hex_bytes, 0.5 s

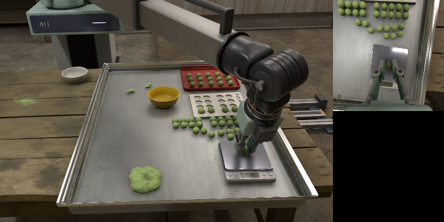R 167 450 568, -6 93 36, 99 0 15, 16. Camera 494, -1 53 85, 100 2 0

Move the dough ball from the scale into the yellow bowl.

8008008007F780081AC67
